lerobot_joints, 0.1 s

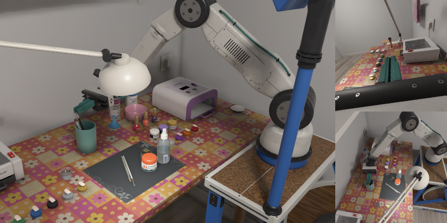R joints -18 48 96 93 81 36, 799 387 182, -17 98 -10, 98 18 0, 2. Camera -125 968 731, 59 -67 -46, -73 -68 4
{"j1.pos": -18.2, "j2.pos": 47.9, "j3.pos": 95.9, "j4.pos": 93.1, "j5.pos": 80.6, "j6.pos": 36.2, "grip.pos": 2}

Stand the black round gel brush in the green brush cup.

{"j1.pos": -18.2, "j2.pos": 48.9, "j3.pos": 95.7, "j4.pos": 93.2, "j5.pos": 80.5, "j6.pos": 35.5, "grip.pos": 3}
